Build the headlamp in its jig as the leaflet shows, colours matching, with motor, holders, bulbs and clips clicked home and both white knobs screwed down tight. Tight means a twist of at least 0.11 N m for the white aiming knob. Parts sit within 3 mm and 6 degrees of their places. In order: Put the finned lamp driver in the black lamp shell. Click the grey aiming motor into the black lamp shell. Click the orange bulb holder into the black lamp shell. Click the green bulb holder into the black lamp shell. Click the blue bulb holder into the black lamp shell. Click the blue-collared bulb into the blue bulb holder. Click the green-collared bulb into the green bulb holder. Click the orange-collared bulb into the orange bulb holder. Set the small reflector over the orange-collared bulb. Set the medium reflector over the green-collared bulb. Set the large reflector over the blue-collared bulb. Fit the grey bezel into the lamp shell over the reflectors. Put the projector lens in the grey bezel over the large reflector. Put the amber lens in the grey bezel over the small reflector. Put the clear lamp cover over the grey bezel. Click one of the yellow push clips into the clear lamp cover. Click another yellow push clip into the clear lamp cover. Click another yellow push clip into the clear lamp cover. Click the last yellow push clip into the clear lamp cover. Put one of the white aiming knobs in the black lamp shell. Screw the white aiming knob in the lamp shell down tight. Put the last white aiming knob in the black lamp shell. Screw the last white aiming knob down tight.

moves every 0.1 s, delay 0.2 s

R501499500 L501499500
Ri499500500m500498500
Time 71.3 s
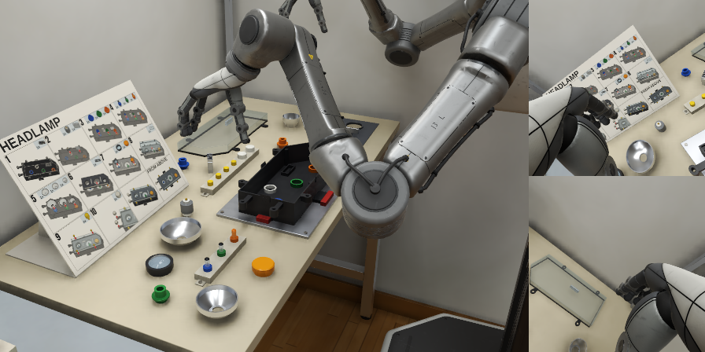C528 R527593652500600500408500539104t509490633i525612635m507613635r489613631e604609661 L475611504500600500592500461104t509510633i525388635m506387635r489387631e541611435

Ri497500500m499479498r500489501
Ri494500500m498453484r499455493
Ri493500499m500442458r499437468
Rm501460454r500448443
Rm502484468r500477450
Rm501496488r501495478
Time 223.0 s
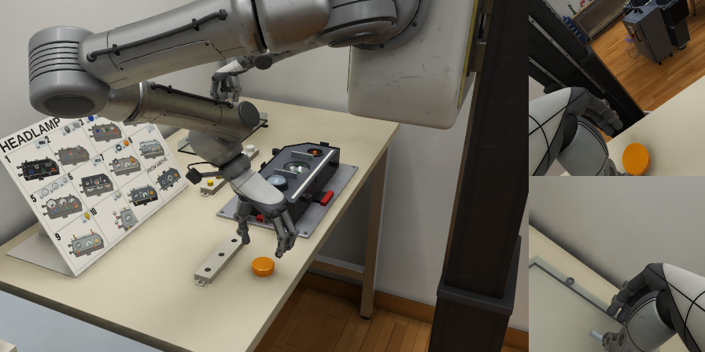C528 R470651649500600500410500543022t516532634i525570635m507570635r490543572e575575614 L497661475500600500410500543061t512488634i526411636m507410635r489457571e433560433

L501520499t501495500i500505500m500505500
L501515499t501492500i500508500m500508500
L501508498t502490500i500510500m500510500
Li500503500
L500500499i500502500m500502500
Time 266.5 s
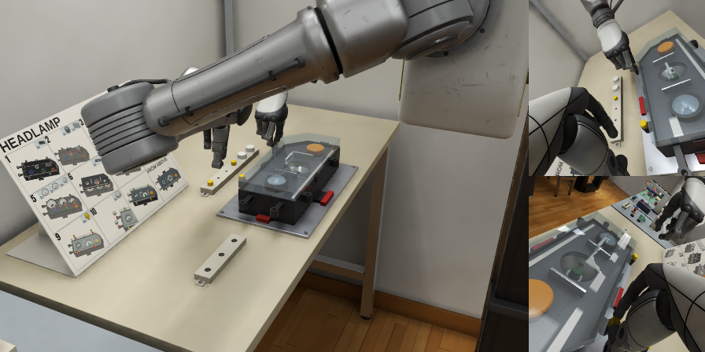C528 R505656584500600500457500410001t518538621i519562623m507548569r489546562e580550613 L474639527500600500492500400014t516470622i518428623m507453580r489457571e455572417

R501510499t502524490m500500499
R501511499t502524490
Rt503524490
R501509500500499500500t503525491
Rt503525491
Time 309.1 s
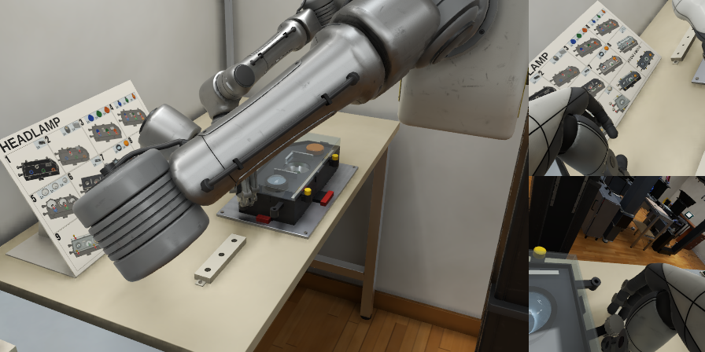C528 R486655517499600500553501415027t515527634i526570636m507571635r489543571e531568583 L448639473500600500558500419013t516470622i518428623m507453580r489456571e469573365

R501498499501471499500t500502500i500498500m500498500
R501498500i499500500m501500500
Rt500505499i500498500m500499500
Rt501511497i499496498m500497498r500500497
R501499500500508500500t501514496i499494498m499495498
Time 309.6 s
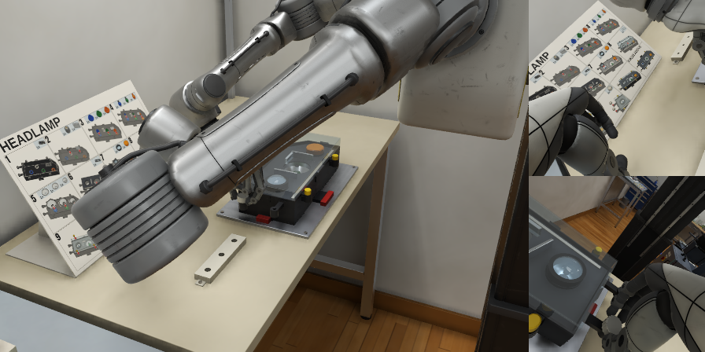C528 R486654516500600500590500457023t515530634i526568635m507569635r489543571e522567574 L448639473500600500558500419013t516470622i518428623m507453580r489456571e469573365

R502499500500530500500t501513496r500500497
R502499500500549500500t500508498i500496499m500498500r500500497e531505532
R502499501500557500500t500508498i500495499r500500497
R502499501499559501500t500510498i499494499m500497500r500501497
R502499501500559501500t500511497m500496498r500501497e545503534
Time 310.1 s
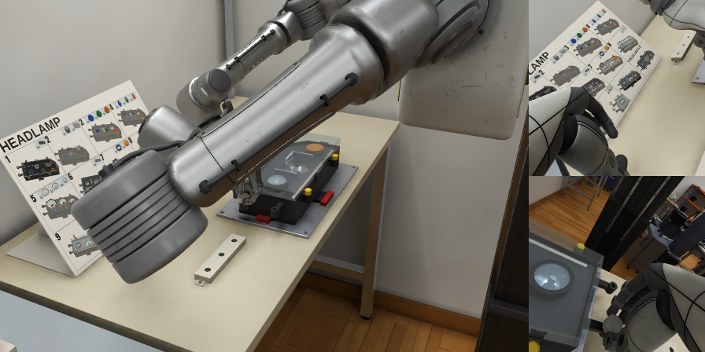C528 R486654516500600501561500421018t516533633i526567635m506567634r489544566e532569584 L448639473500600500558500419013t516470622i518428623m507453580r489456571e469573365

R502500501500558501500t500512497i499493498r500501497e547510527
R502500500499557501500t500511497r500501497e558534516
R503499499498556502500t500511497e567557502
R503499499499557502500t500511497m500496499r500501498
R502499499500559502500t500513497i498493498m500495499r500501499
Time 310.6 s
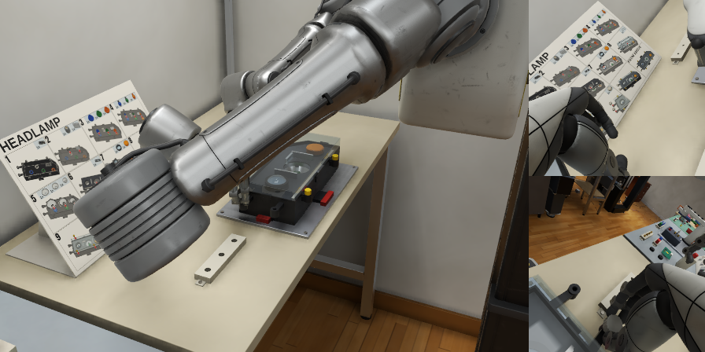C528 R486654516502600502473502404018t516533634i526567635m507567634r489545562e552574595 L448639473500600500558501419013t516470622i518428623m507453580r489456571e469573365

R501499499501560502500t500512497r500501499
R501499499501560502500t501513497i498492498
R501499500501560502500t500512497i499493498
R501499500502560501500t500508498i499495499m500497499
R501499500502559500500t500502500i500499500m500499500
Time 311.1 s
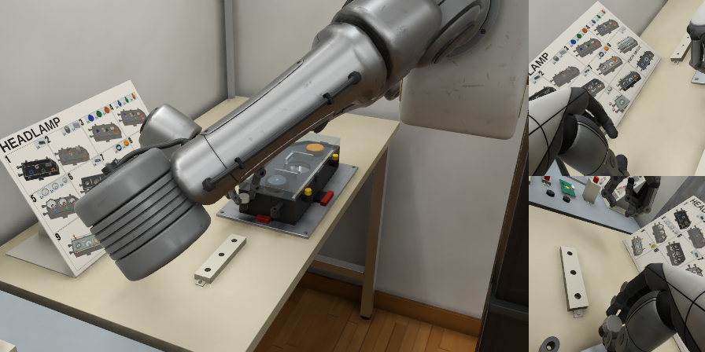C528 R486654516501600499401501483018t516533634i526567635m507567635r489546560e583615570 L448639473500600500558500419013t516470622i518428623m507453580r489456571e469573365

R501499499502552500500t500499500i500501500m500501500e491526428
R502499499502532500500
R502500500502505500500t500500499i500501499m500501499
R501500501501474500500t500499500i500501500
R501500501501452500500t499496500i500504500m500503500e505477565
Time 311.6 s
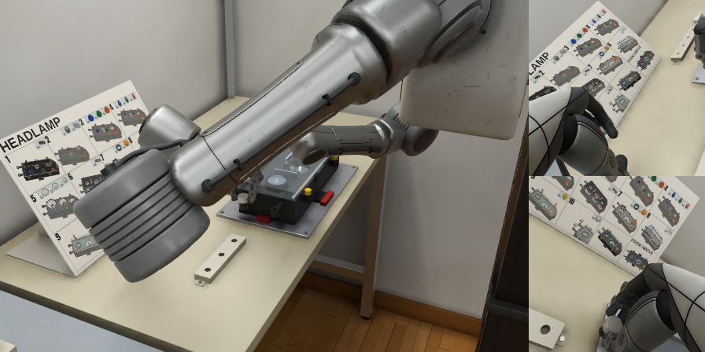C528 R486654516500600499419501559021t515532634i526568636m507569635r489546560e582627543 L448639473500600500558500419013t516470622i518428623m507453580r489456571e469573365

R502499501500443501500t499495500i500506500m500505500r500498504
R502498501499441500500m500505501r500499506
R501498500498441500500t500499500r500499506e478444575
R501498500498441500500r500499506
R501498500498441499500r500499505
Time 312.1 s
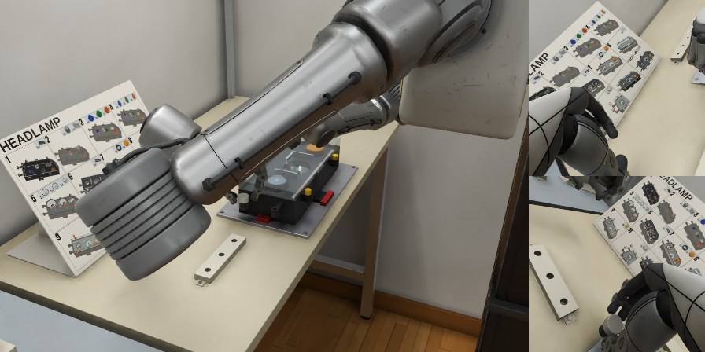C528 R486655516500600502403501477031t515527634i526574635m507574635r489545565e579609578 L448639473500600500558500419013t516470622i518428623m507453580r489456571e469573365

R501498501498442499500r500499504
R500497502498443499500e433423523
R500498504499444499500
R500497503499443499500t499497500
R500497501498442498500t500498500i500499500m500498500
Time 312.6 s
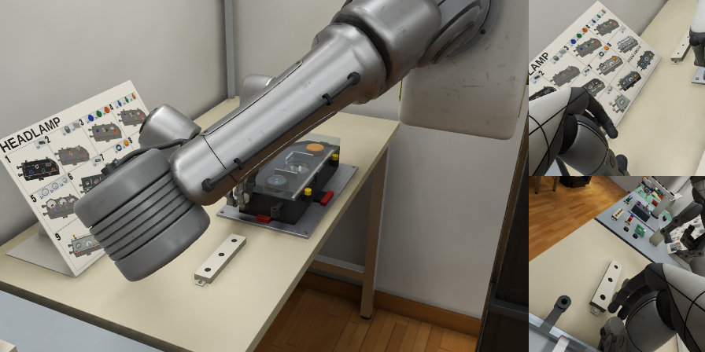C528 R486655516499600502470502405029t515530634i526574635m507574635r489544571e550573595 L448639473500600500558500419013t516470622i518428623m507453580r489456571e469573365

R501497499498441498500i500496500m500495500
R502497498499440498500t500499500m500495500
R502497498500440499500i500496500m500495500
R501498498501446499500i500498500m500499500
R501498498501466499500t500505500i499499500m500498499
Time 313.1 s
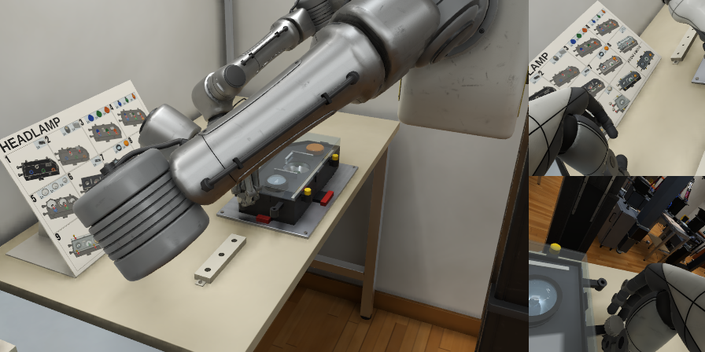C528 R486655517499600499566500425027t515528634i526571635m507570635r489544571e528568580 L448639473500600500558500419013t516470622i518428623m507453580r489456571e469573365

Rt500501500i500499500m500499500
Rt501503500i500498500
Rt500503500i500499500m500499500
Rt501508498i499498499m500497498r500500498
R501499500500505500500t501513497i499496499m499495498r500500497e498498500
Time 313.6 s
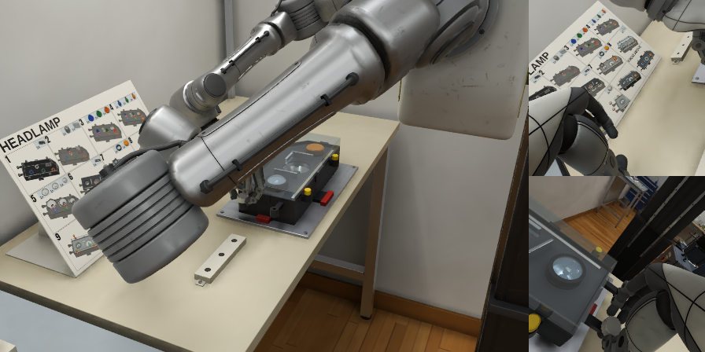C528 R486654516500600500590500457023t515529634i526568635m507567635r489544571e522567573 L448639473500600500558500419013t516470622i518428623m507453580r489456571e469573365

R501500500500525500500t501514496i499495498m499495498r500500497
R502499500500546500500t501513497i499495499m500494498r500500497
R503499501500557500500t501512497i499494498r500500497e538505537
R503499501499559500500t500512497r500500497
R502500502500559501500t500512497r500501497
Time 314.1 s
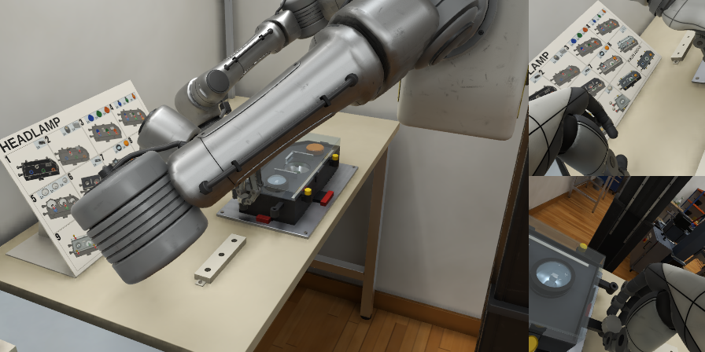C528 R486654516500600501564501423018t516532634i525567635m507565634r489544567e531568583 L448639473500600500558500419013t516470622i518428623m507453580r489456571e469573365

R503500501500558501500t500512497r500501497e549511529
R503499501499557501500t500511497r500501497e558532519
R503499500498556502500t500511497r500501497
R503500499499557502500t500511497
R503499498500558502500t500511497r500501499e564575470
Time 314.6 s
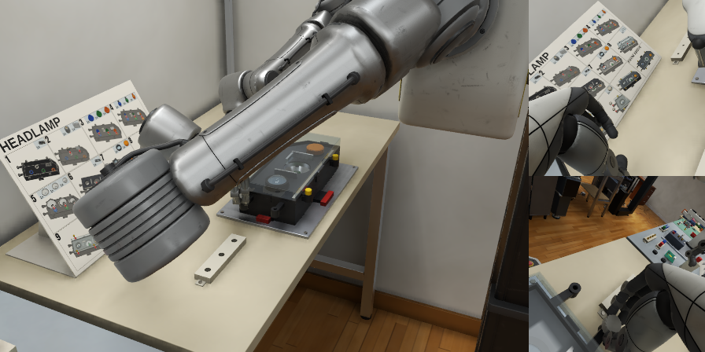C528 R486654516502600501467502406017t516533634i525567635m507565634r489545562e557579595 L448639473500600500558500419013t516470622i518428623m507453580r489456571e469573365

R502499499500559502500t500512497r500501499
R502499499500560502500t500512497
R501499499501560501500t500512496
R501499499501560501500t500509498i499495499m500496499
R501499499502559501500t500503500i500499500m500499500e501540421
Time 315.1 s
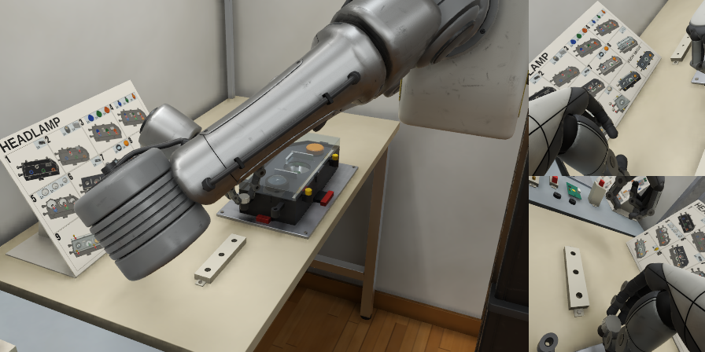C528 R486654516501600499402501479017t516533634i525567635m507565634r489546560e582614571 L448639473500600500558500419013t516470622i518428623m507453580r489456571e469573365

R501499499502556501500t500501500i500501500m500501500
R501499499502537500500t500500499
R501499499502511500500i500502500m500501500
R501500501501480500500t500500499m500501500e501491528
R501500501501456500500t500498500i500503500m500503499
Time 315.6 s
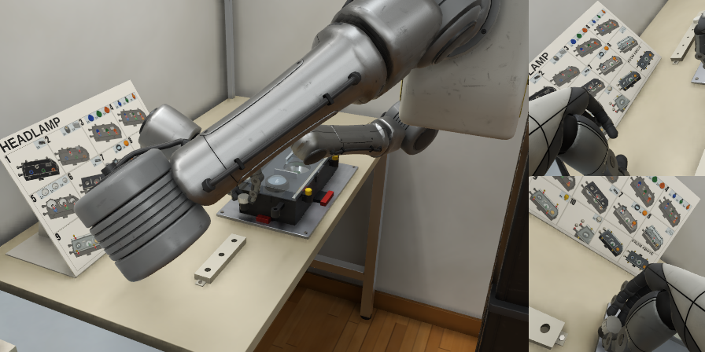C528 R486654516500600499418501558021t515531634i525568635m507567635r489546560e582626544 L448639473500600500558500419013t516470622i518428623m507453580r489456571e469573365

R502499502500444500500t499496500i500503500m500504499e501466576
R502498501499441500500i500502500m500503500
R501498501498441500500t500498500i500501500m500503500r500499503
R501499500498441500500i500502501m500503501r500499506
R501498500498441500500r500499507
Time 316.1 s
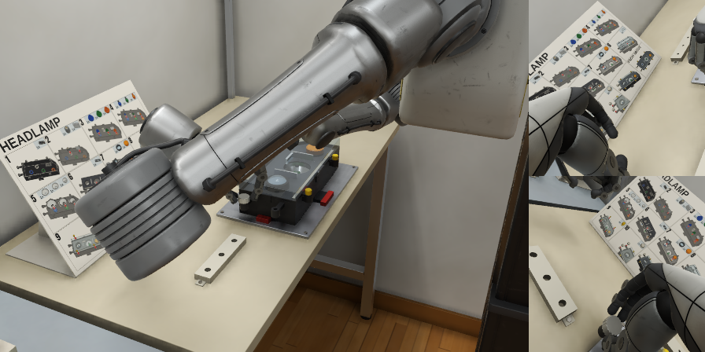C528 R486655516501600502402501481029t515527634i525572635m507571634r489546560e579609577 L448639473500600500558500419013t516470622i518428623m507453580r489456571e469573365

R501498501498441499500r500499506
R501497503498443499500t500500501r500499505
R500498504499444499500r500499503e432431508
R500498504499444499500e438455489
R501497501498442498500t500498500i500497499m500499500r500499501e446478476
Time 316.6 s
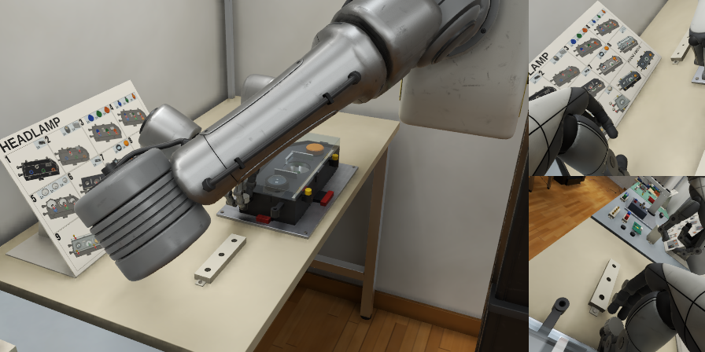C528 R487655516499600502466501406028t515530634i526574636m507574635r489544570e551573595 L448639473500600500558500419013t516470622i518428623m507453580r489456571e469573365

R501496499498441498500t500499500i500494500m500495500
R501496498499440498500
R501497498500441499500m500495500e453496457
R501498498501444499500t500504499i500499499m500499499
R501499499501462499500t501510498i499497498m500497498r500501498
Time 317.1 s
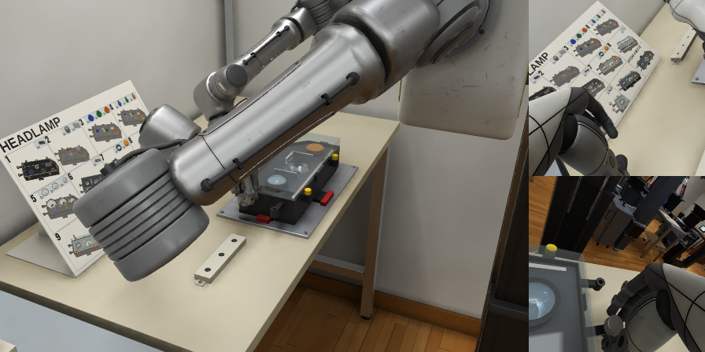C528 R486654517499600500563500423024t515529634i526568636m507570635r489543571e528567581 L448639473500600500558500419013t516470622i518428623m507453580r489456571e469573365

R501499500501483499500t501514497i499494498m500495498r500500497
R502499501t501513497i499493499r500500497
Rt501512497i499493498r500500497
Rt500510497i499494498r500500497
Rt500512497i499494498r500500497
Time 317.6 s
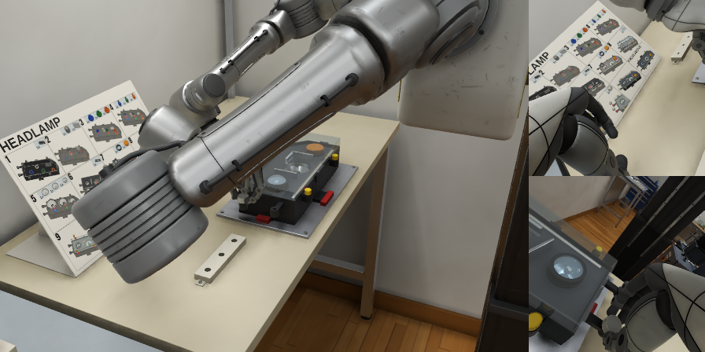C528 R486654516500600500590500457018t516533634i525567635m507567634r489543568e521566573 L448639473500600500558500419013t516470622i518428623m507453580r489456571e469573365

R502499500500510500500t501513497m499496499r500501497
R502499500500532500500t500508498i500496499m499498499r500501497
R502499501500550500500t500509498i500495499r500501497e531504532
R502499501500558500500t500510497i499494498m500498499r500501497
R502500501499559501500t500512497m500497499e541502536
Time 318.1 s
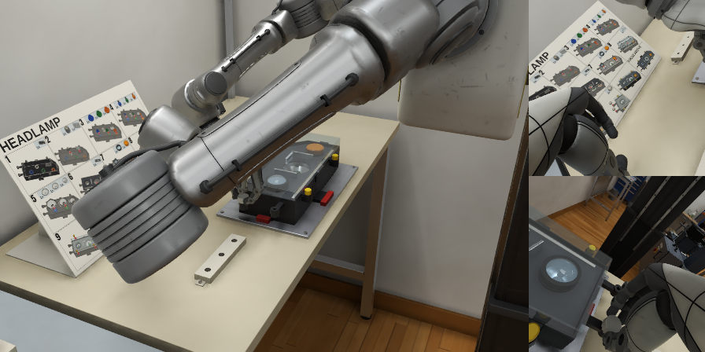C528 R486654516500600501575501433018t516533634i526567635m506566634r489544563e528567581 L448639473500600500558500419013t516470622i518428623m507453580r489456571e469573365

R502500501499559501500t500512497i499493498m500496499r500501499
R503500501499559501500t500513497i499492498r500501499e552518527
R503500499499559501500t500512497m500495499e569552513
R503499499499558502500t500511497e576572496
R503500499499559502500t500511497i498494498m500497499
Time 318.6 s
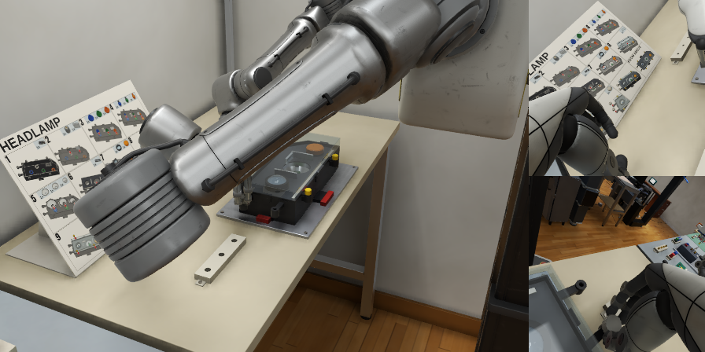C528 R486654516501600502480502402017t516534634i526567635m506566634r489546560e553576595 L448639473500600500558500419013t516470622i518428623m507453580r489456571e469573365

R502500499500559502500t499508498i499495499m500498499
R501499499500560502500t499506498i499496499m500499499
R501500499501560502500t499505498i499496499r500500501
R501500499501560501500t499505499m501500500
R500499499502559501500t499503499i500498499
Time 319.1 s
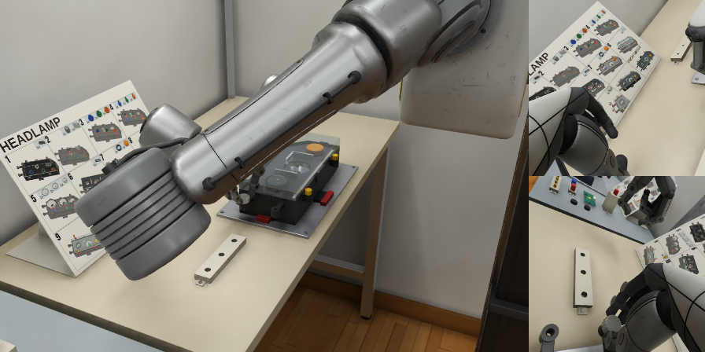C528 R486654516501600499405501468018t516533634i526567636m506566634r489546560e581611575 L448639473500600500558500419013t516470622i518428623m507453580r489456571e469573365

R500499500502559501500t500501500i501500500m499500500r500500499e497536418
R501499499502549501500t500501500i500501500m499500500
R501499499502528500500t500501500i500502500m499501500
R501499500502499500500t500500499m500501500
R501500501501469500500t500499500i500502500m500501500e504487544
